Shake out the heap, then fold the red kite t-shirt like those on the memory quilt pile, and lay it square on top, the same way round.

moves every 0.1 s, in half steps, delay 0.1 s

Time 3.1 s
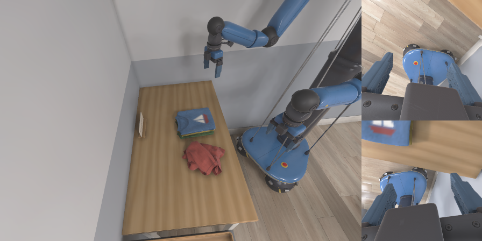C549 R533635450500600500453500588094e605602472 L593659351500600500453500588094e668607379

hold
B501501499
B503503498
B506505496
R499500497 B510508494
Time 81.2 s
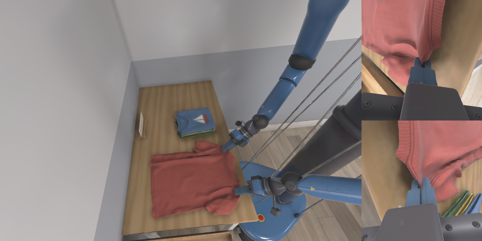C549 R543698365432569476430429493006e627607423 L548698312429569511570571507003e645607279

R516500501 L518500501500500498500
R512500500500500500510 L512500502500500498510
R508498501500500500504 L506500501500500500507
hold
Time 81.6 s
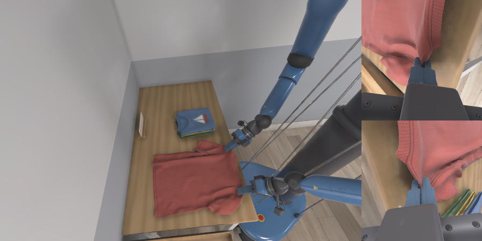C549 R546698365432569476430429493006e626607426 L551699313429570511571570507003e646606276

hold
hold
L500498500500500500496
hold
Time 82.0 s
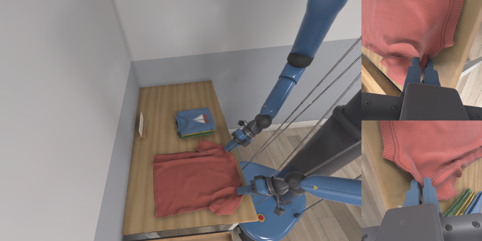C549 R546698365432569476430429493009e626606426 L551699313429570511571571507008e646606276

hold
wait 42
R500500500500500500509 L500500500500500500510
hold
hold
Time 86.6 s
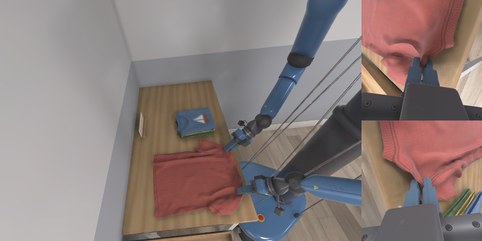C549 R546698365432569476430429493009e626606426 L551698313429570511571571507008e646606276

hold
hold
R500498500
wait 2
L502498500
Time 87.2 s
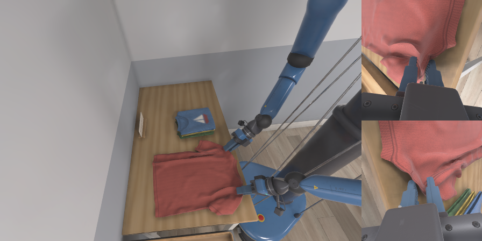C549 R546698365432569476430429493018e626606426 L551698313429570511571571507018e646606276

R508500501500500498500 L508498501500500498500
R518498501501500496500 L518498501499500496500
R526496502501500494500 L526496502499500496500
R532494504499500494500 L532494504501500496500
